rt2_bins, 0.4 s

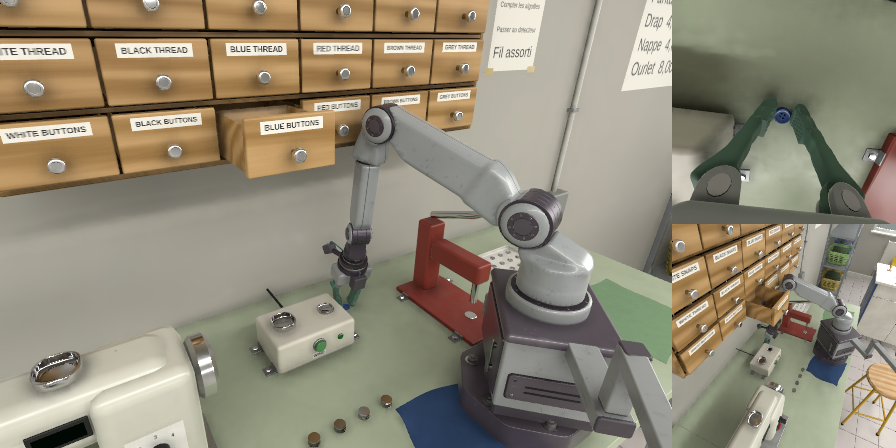R 376 -201 16, 17 -20 -97, -77 -64 0, 19. Camera 207 621 610, 21 -88 -42, -97 -23 1

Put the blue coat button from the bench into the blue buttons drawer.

0 126 130 147 126 127 128 215
